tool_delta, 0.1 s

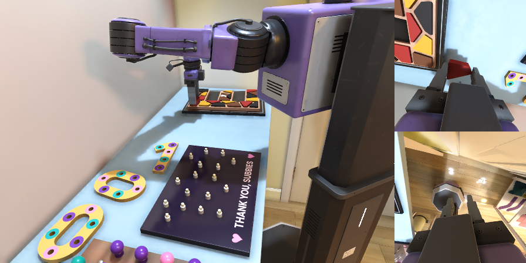R 557 330 1091, 0 100 1, 99 0 16, 33. L -34 372 950, 0 100 -1, -18 -1 -98, 57. Base. Camera 473, -3 49 87, 100 6 0

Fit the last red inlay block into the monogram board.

R500500500500500500500 L538414497501500519490 B500500500
